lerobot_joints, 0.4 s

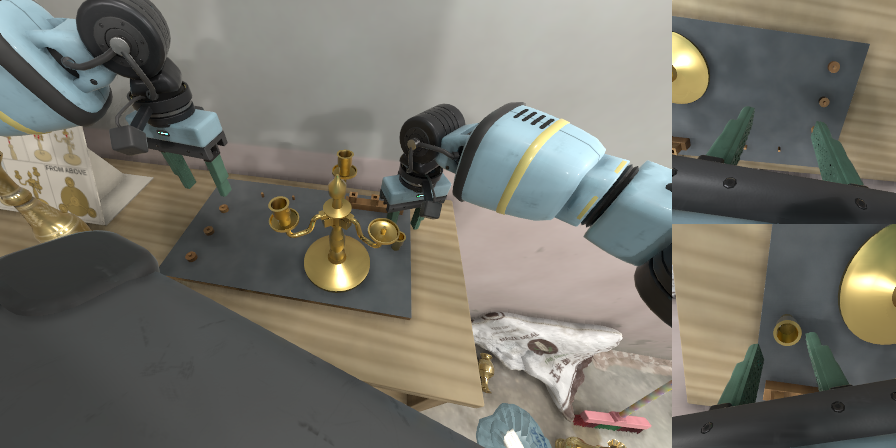R joints 115 -2 -98 63 -85 84 -154, 541 56 87, -1 0 -100, -63 78 0, 45. L joints 126 79 -85 125 -78 103 -123, 372 375 213, 0 0 -100, -17 99 0, 60. Torso joints 431. Base. Head 26 50. Camera 170 34 497, 58 28 -76, 43 -90 0
{"right_j1.pos": 115.0, "right_j2.pos": -2.2, "right_j3.pos": -97.9, "right_j4.pos": 63.4, "right_j5.pos": -85.1, "right_j6.pos": 83.6, "right_j7.pos": -153.6, "right_grip.pos": 41, "left_j1.pos": 126.3, "left_j2.pos": 78.9, "left_j3.pos": -85.2, "left_j4.pos": 124.5, "left_j5.pos": -78.2, "left_j6.pos": 102.6, "left_j7.pos": -123.4, "left_grip.pos": 54, "t1.pos": 431.3, "forward.pos": 0.0, "left.pos": 0.0, "turn_left.pos": 0.0, "pan.pos": 25.7, "tilt.pos": 49.8}

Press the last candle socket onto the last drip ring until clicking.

{"right_j1.pos": 113.0, "right_j2.pos": -2.2, "right_j3.pos": -99.1, "right_j4.pos": 64.5, "right_j5.pos": -86.6, "right_j6.pos": 81.6, "right_j7.pos": -152.4, "right_grip.pos": 41, "left_j1.pos": 126.3, "left_j2.pos": 78.9, "left_j3.pos": -85.1, "left_j4.pos": 124.5, "left_j5.pos": -78.2, "left_j6.pos": 102.7, "left_j7.pos": -123.4, "left_grip.pos": 54, "t1.pos": 431.3, "forward.pos": 0.1, "left.pos": -0.1, "turn_left.pos": 0.0, "pan.pos": 25.7, "tilt.pos": 49.8}
